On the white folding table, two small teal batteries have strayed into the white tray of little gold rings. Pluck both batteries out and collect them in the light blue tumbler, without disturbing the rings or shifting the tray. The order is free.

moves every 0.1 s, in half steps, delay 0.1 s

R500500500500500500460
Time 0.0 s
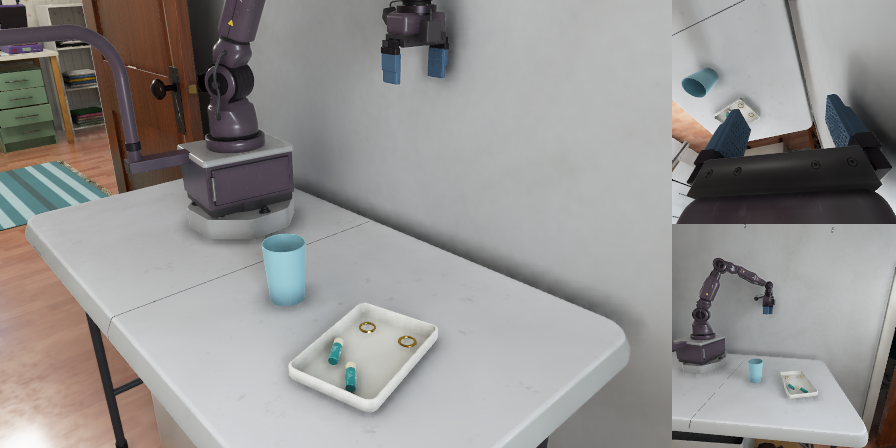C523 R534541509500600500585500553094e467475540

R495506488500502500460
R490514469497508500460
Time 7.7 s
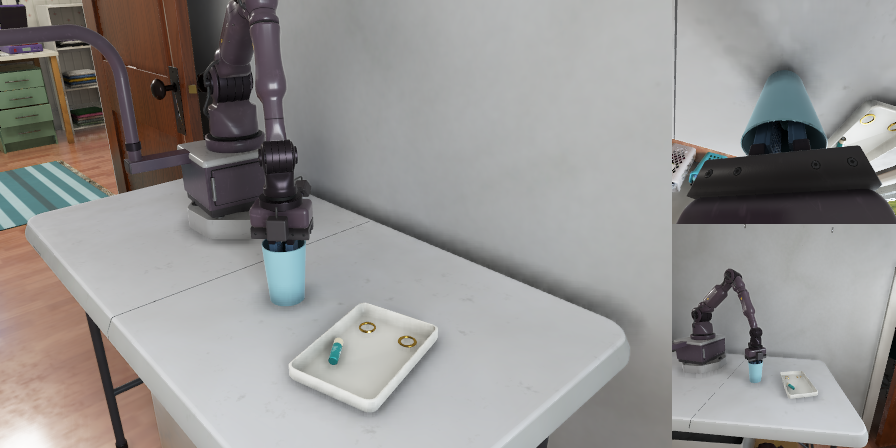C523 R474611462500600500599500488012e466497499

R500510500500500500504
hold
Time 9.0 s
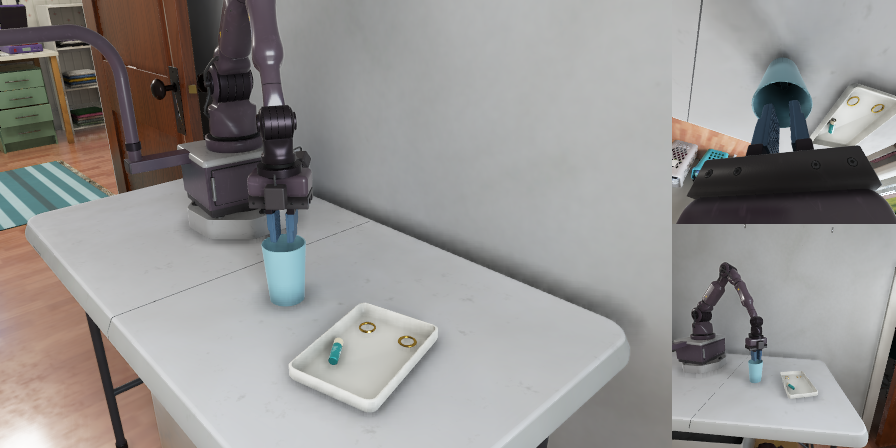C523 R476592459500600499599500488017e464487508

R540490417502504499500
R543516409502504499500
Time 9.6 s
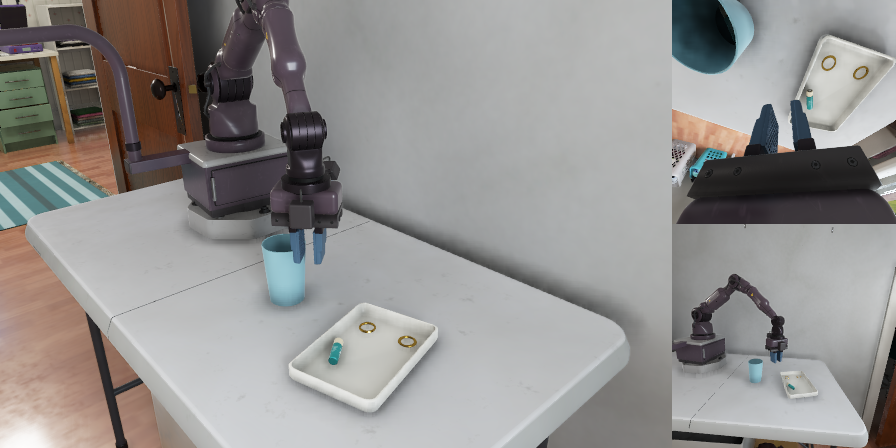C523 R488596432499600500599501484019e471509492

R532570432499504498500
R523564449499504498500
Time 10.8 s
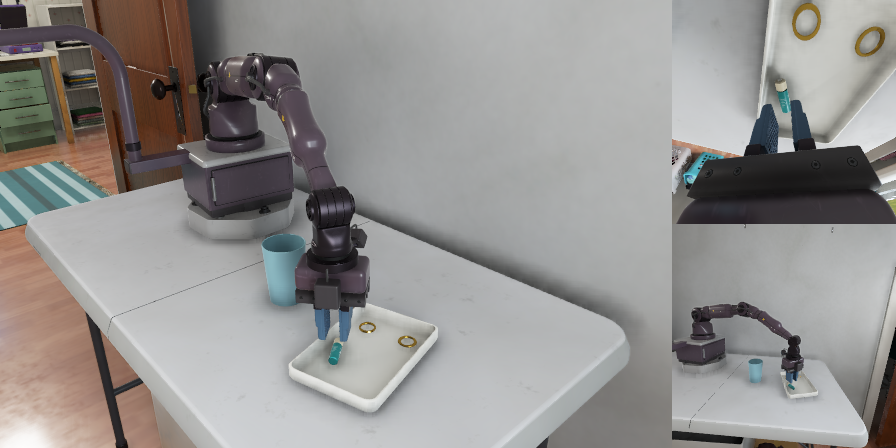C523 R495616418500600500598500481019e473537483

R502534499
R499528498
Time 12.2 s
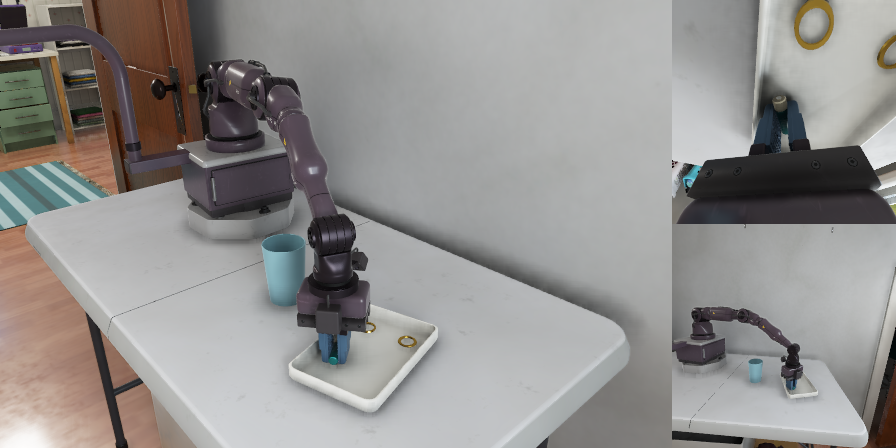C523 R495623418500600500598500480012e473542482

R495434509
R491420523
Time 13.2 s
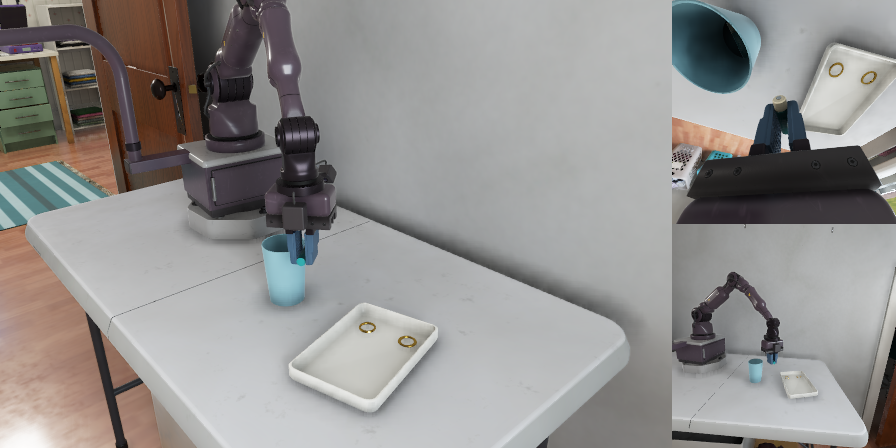C523 R482595446501600499598499480012e467494502

R467500570
R476502552
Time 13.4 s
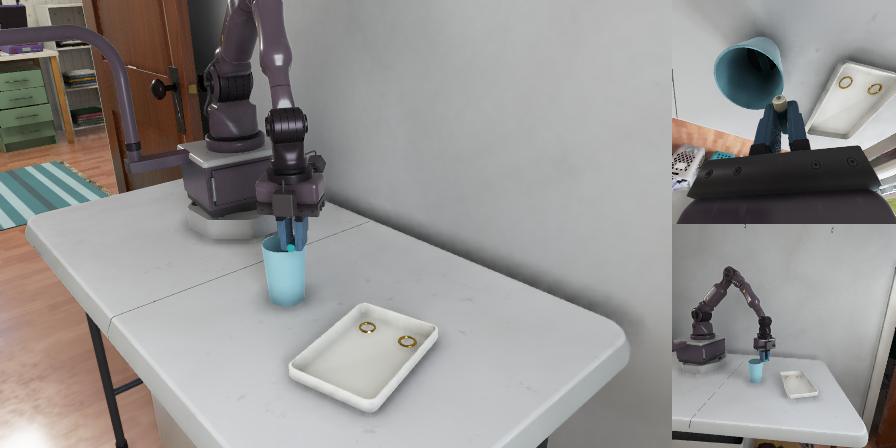C523 R478594455501600499598499480012e465490506

R486504533
R490504519
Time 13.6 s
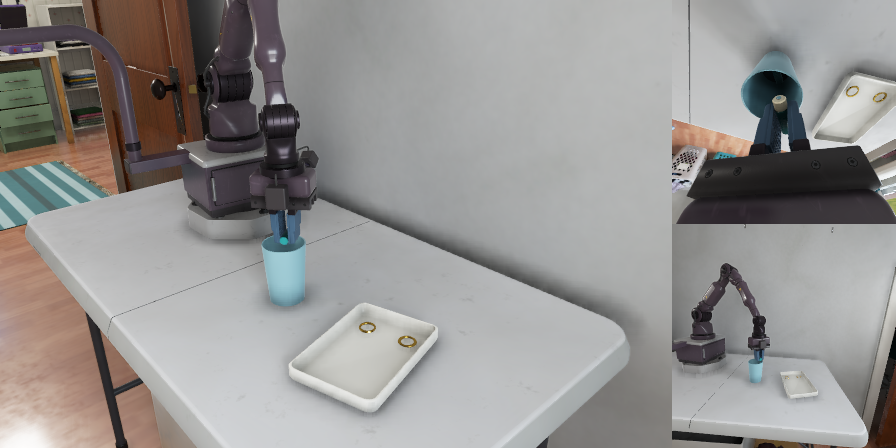C523 R476594459501600499598499480012e464489507

R495502509
R497500505
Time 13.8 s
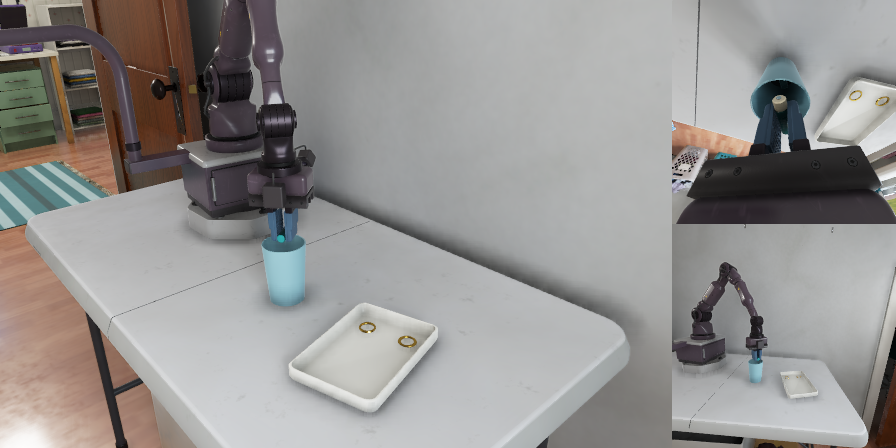C523 R475595461500600500598499480012e464488507

hold
hold
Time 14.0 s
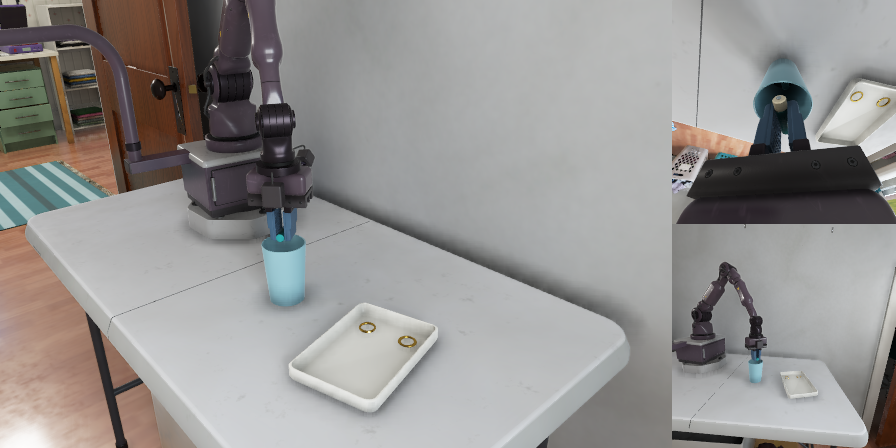C523 R474595462500600500598500480012e464488508

hold
R500518500
R499538498
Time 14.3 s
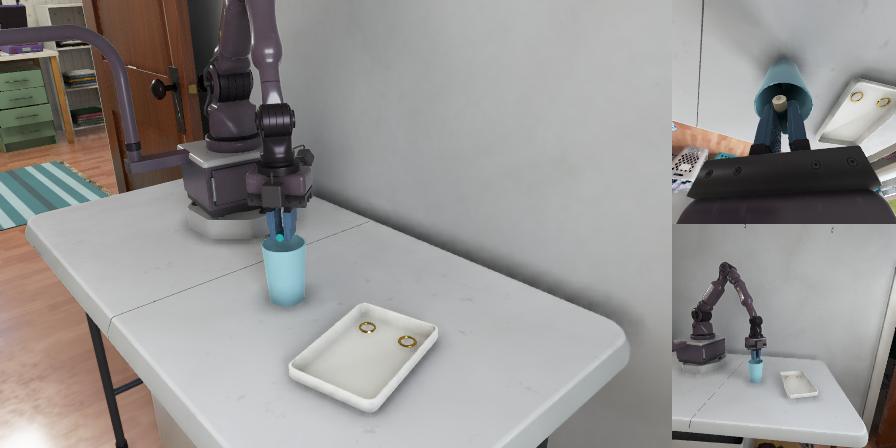C523 R474595461500600500598500480012e464488507

R499552498
R500554500
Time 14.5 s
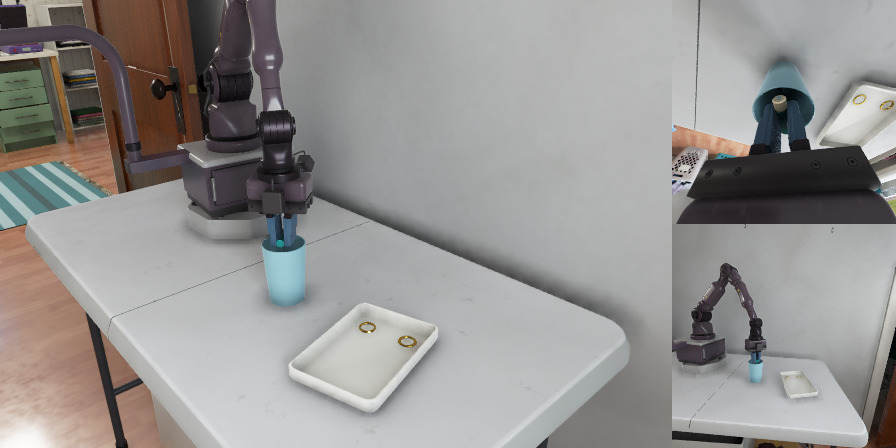C523 R474600461500600500598500480012e465491504

R500550500
R500540500
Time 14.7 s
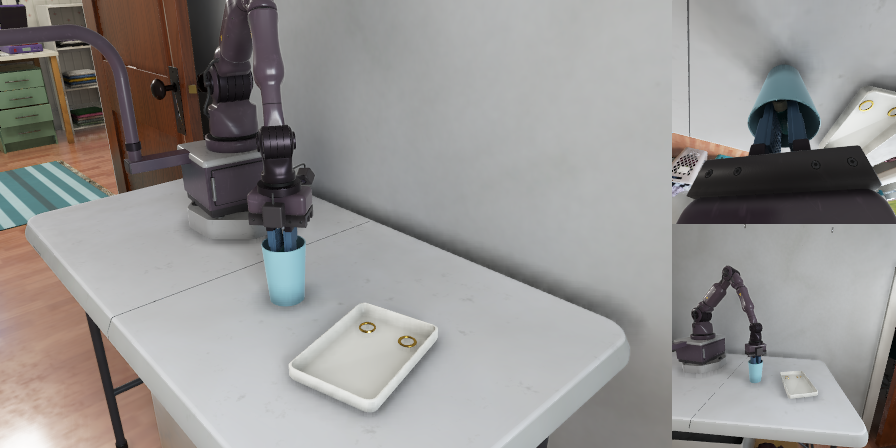C523 R474605461500600500598500480012e466493502

R500528500
R500520500500500500510
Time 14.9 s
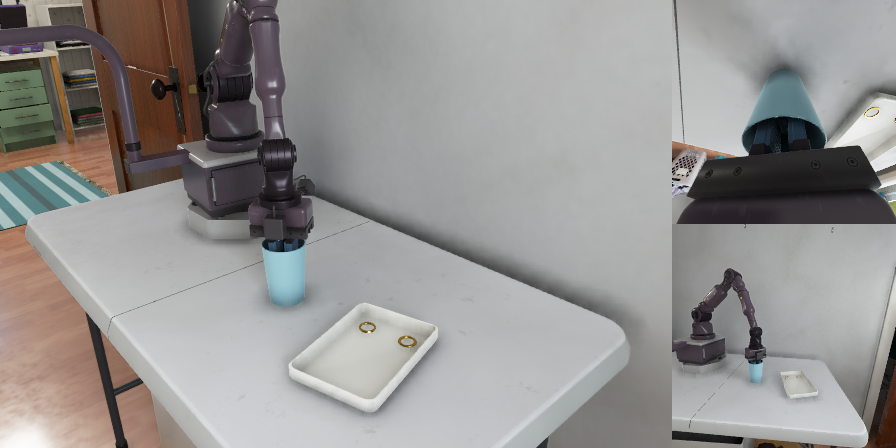C523 R474609461500600500598500480012e466496499

R500510500500500500504
hold
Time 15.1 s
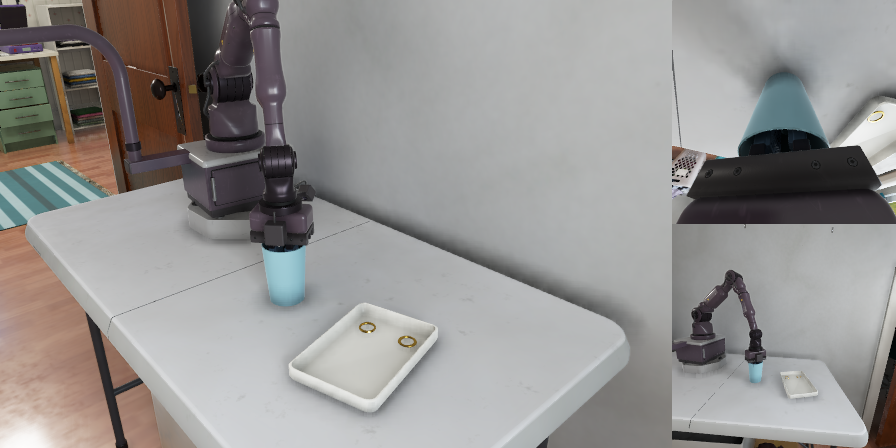C523 R474611461500600500598500480019e467498498

hold
hold
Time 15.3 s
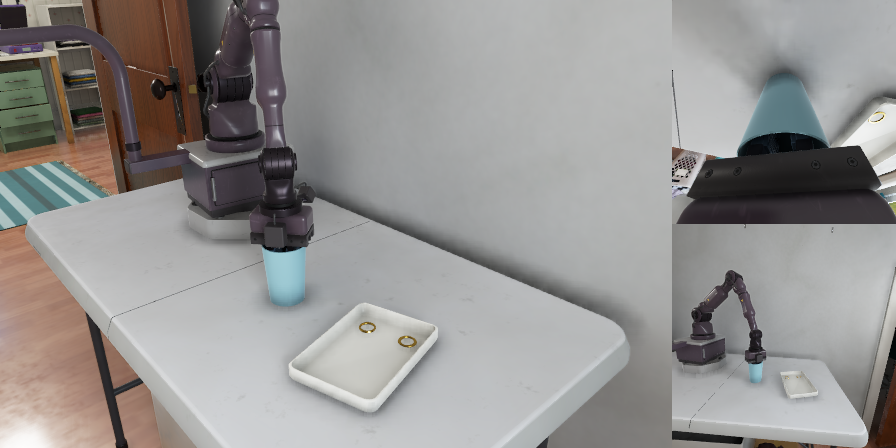C523 R474612461500600500598500480016e467498498

hold
R500480500
R500456500
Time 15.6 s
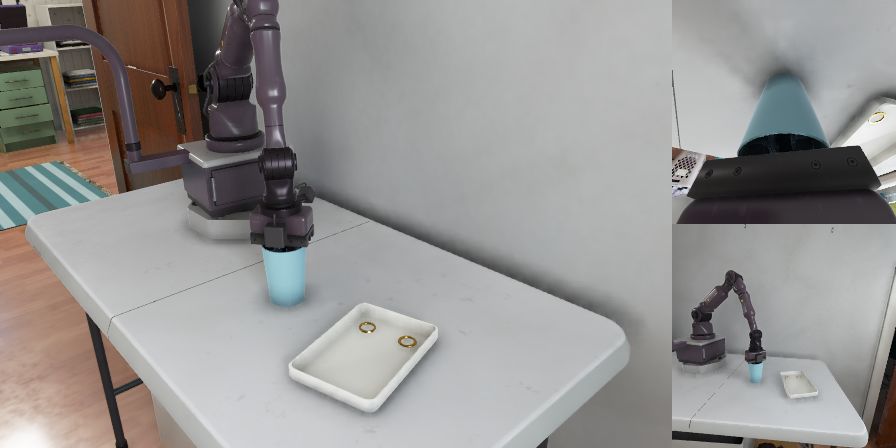C523 R474612461500600500598500480016e467498498

R500430500
R500412500
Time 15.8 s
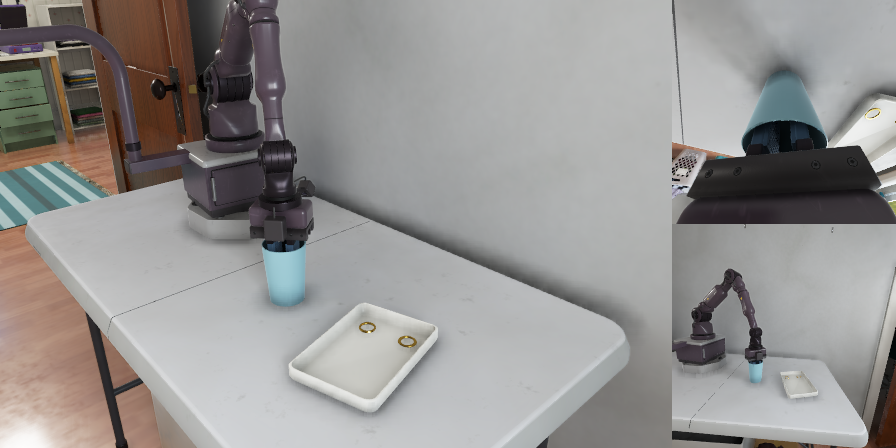C523 R474607461500600500598500480016e466495500

R500406500
R500410500501500502540
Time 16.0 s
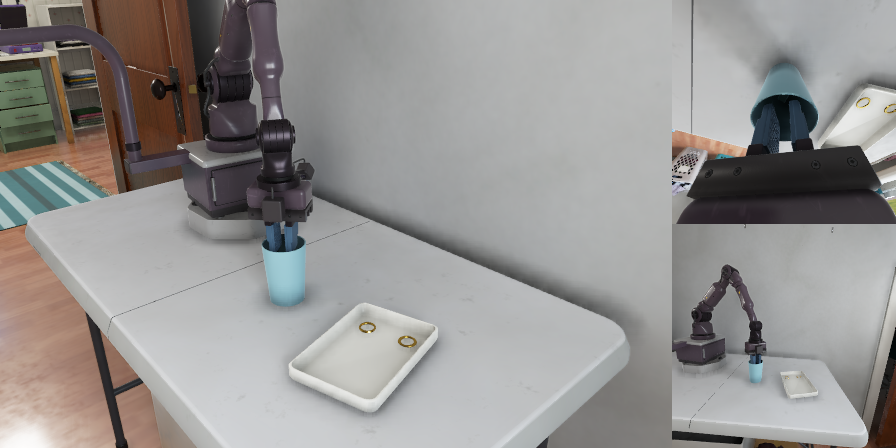C523 R474598461500600500598499480016e464489506

R500430500501500502540
R500454500500500500540
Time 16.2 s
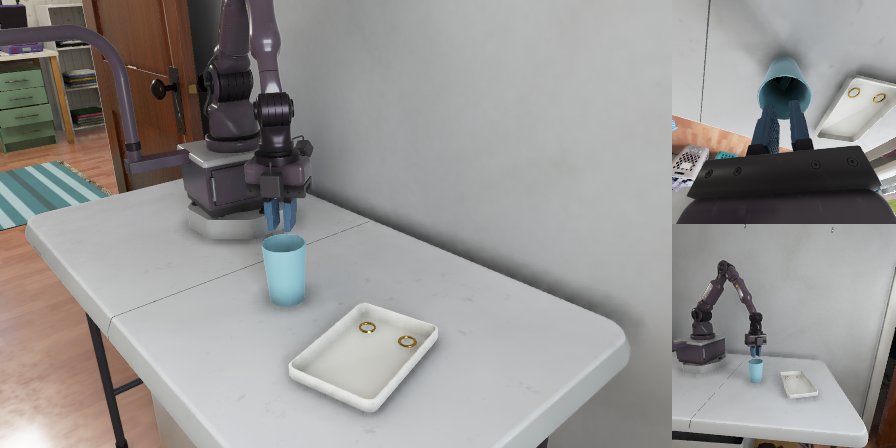C523 R474588461500600500598500480016e463485511

R500478500500500500540
R500492500500500500537
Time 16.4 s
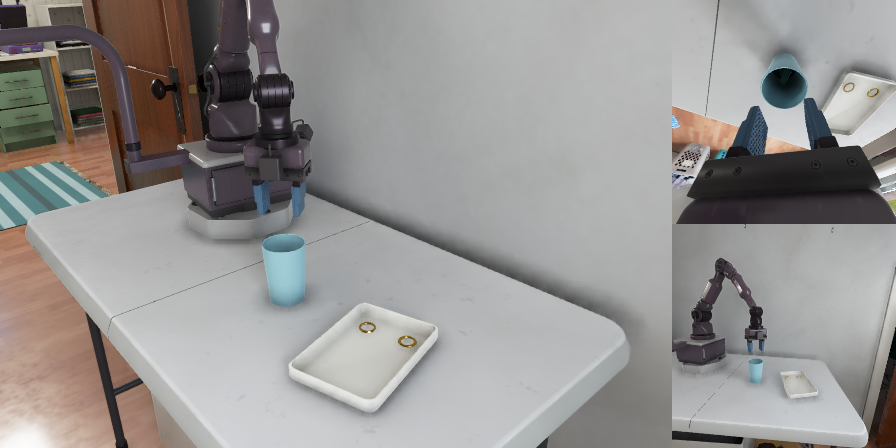C523 R474582461500600500598500480066e461482515

hold
hold
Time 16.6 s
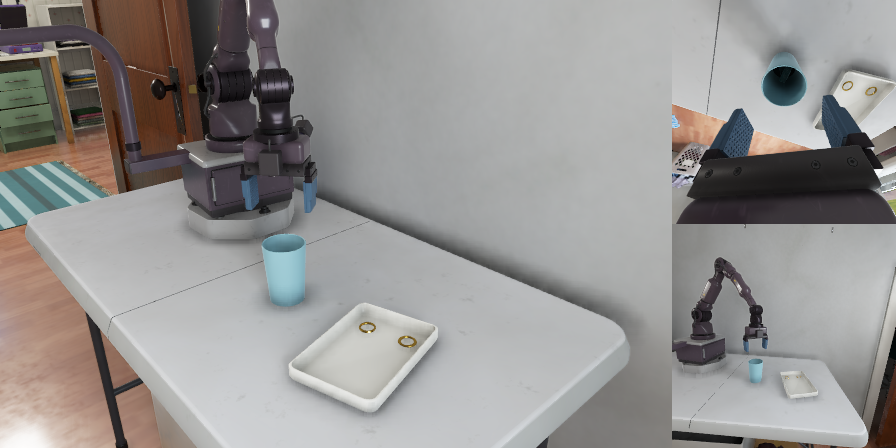C523 R474582461500600500598500480093e461482515

hold
hold
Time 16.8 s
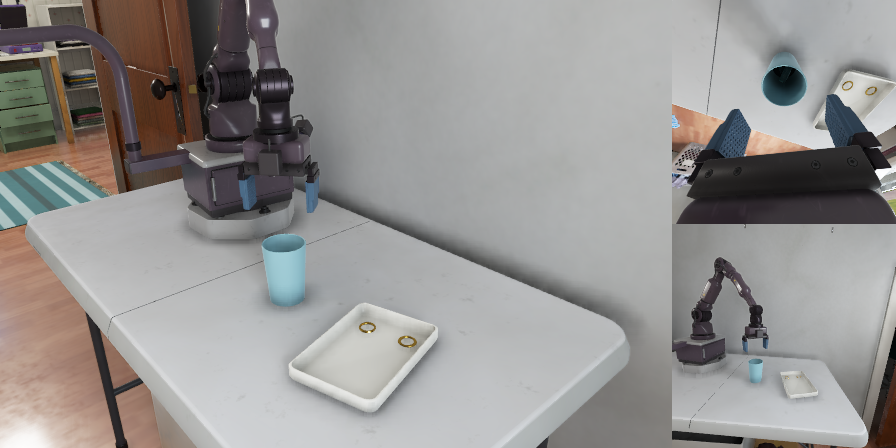C523 R474582461500600500598500480093e461482515

hold
hold
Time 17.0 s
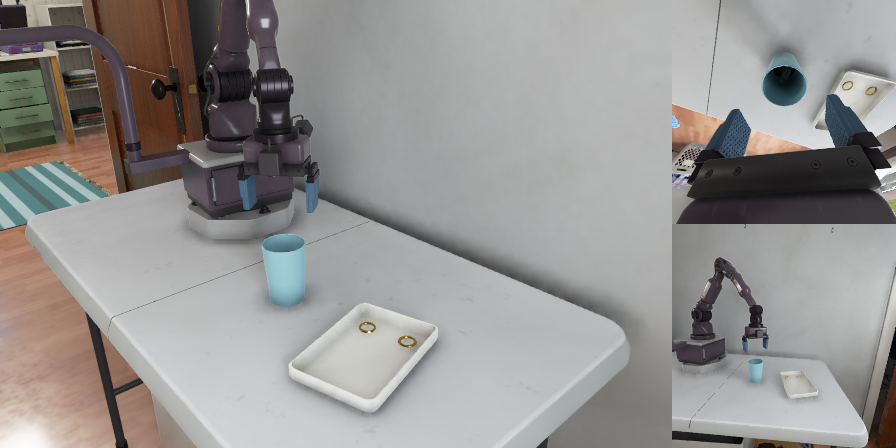C523 R474582461500600500598500480093e461482515

hold
hold
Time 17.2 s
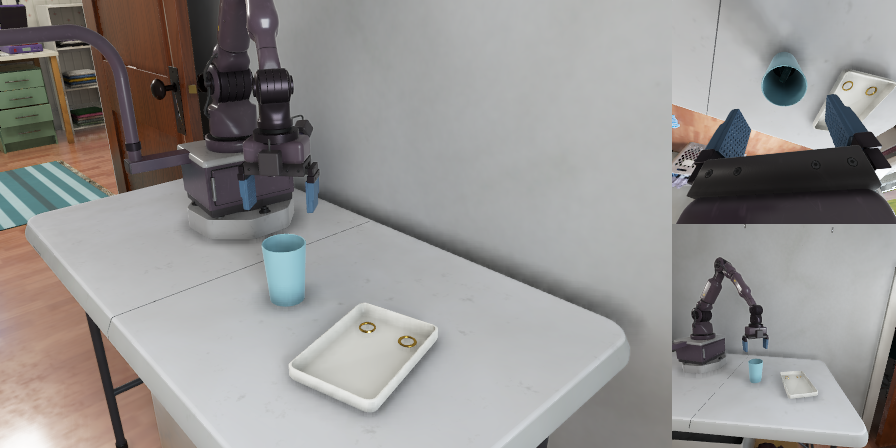C523 R474582461500600500598500480093e461482515

hold
hold
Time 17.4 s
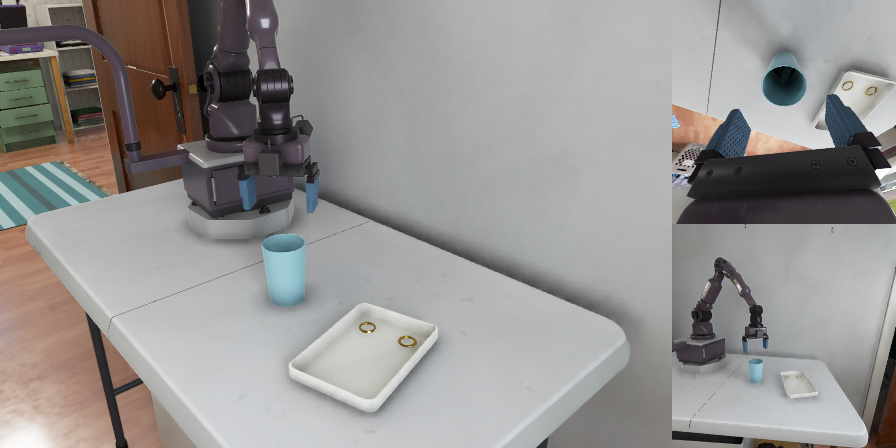C523 R474582461500600500598500480093e461482515

done
